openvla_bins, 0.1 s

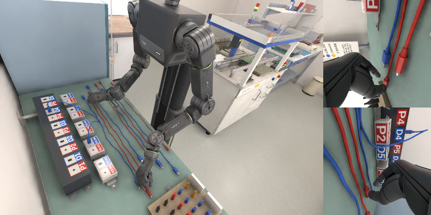R -430 -39 1044, -60 6 80, -77 22 -60, 5, tips 13 27 104, 13 52 105, 6 36 62, -8 33 56, -18 33 50. L -61 335 714, 28 96 1, 77 -23 59, 9, tips 13 -24 104, 13 -55 105, 6 -36 62, -8 -34 56, -18 -32 50. Base. Camera 743, 18 -75 -64

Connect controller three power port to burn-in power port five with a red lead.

127 130 130 128 128 128 17 128 128 128 128 128 128 128 128 128 128 128 128 128 128 128 127 130 129 128 128 128 28 128 128 128 128 128 128 128 128 128 128 128 128 128 128 128 128 128 128
